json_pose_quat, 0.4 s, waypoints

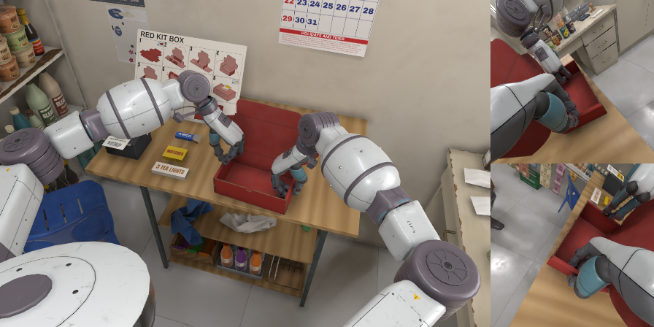R 807 -210 857, -3 -35 -94, 9 93 -35, 6, tips 25 56 147, 36 82 153, 6 83 151. L 829 20 908, 1 8 -100, 5 100 8, 0, tips 21 -47 153, 30 -61 154, 6 -60 152. Base. Camera 75 -253 1720, 67 18 -72, 28 -96 2
{"right": {"position": [0.807, -0.210, 0.857], "rotation": [0.006, -0.045, -0.983, 0.177], "gripper": 0.006, "thumb": [0.025, 0.056, 0.147], "index": [0.036, 0.082, 0.153], "middle": [0.006, 0.083, 0.151]}, "left": {"position": [0.829, 0.020, 0.908], "rotation": [0.002, 0.023, 0.999, 0.039], "gripper": 0.000, "thumb": [0.021, -0.047, 0.153], "index": [0.030, -0.061, 0.154], "middle": [0.006, -0.060, 0.152]}, "base": [0.000, 0.000, 0.000]}

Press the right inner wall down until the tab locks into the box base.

{"right": {"position": [0.809, -0.212, 0.845], "rotation": [0.011, -0.045, -0.980, 0.191], "gripper": 0.028, "thumb": [0.026, 0.040, 0.148], "index": [0.037, 0.091, 0.152], "middle": [0.007, 0.092, 0.149]}, "left": {"position": [0.832, 0.022, 0.893], "rotation": [-0.002, 0.022, 0.999, 0.044], "thumb": [0.021, -0.050, 0.152], "index": [0.031, -0.063, 0.155], "middle": [0.006, -0.063, 0.154]}, "base": [0.000, 0.000, -0.001]}
